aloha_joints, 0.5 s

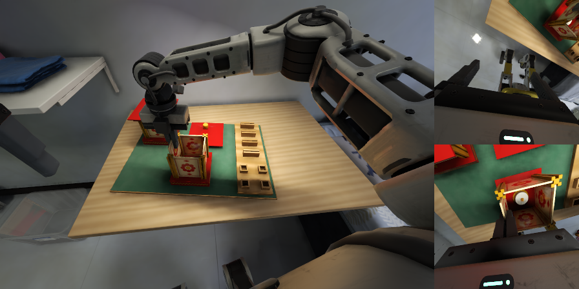R joints 101 12 -106 81 -77 79 -91, 470 -13 902, -1 0 -100, -38 -92 0, 2. L joints 133 54 -96 126 -53 98 -107, 287 186 1089, 0 0 -100, 0 -100 0, 110. Torso joints 362. Base. Head -19 46. Camera 116 -27 1236, 66 -23 -72, -33 -94 0
[2.327, 0.949, -1.684, 2.201, -0.918, 1.716, -1.864, 1.00, 1.755, 0.208, -1.846, 1.418, -1.344, 1.371, -1.589, 0.02, 0.362, 0.000, 0.000, 0.000, -0.338, 0.799]

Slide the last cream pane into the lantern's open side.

[2.328, 0.948, -1.683, 2.200, -0.916, 1.717, -1.864, 1.00, 1.721, 0.197, -1.891, 1.414, -1.367, 1.312, -1.585, 0.00, 0.361, 0.000, 0.000, 0.000, -0.337, 0.799]
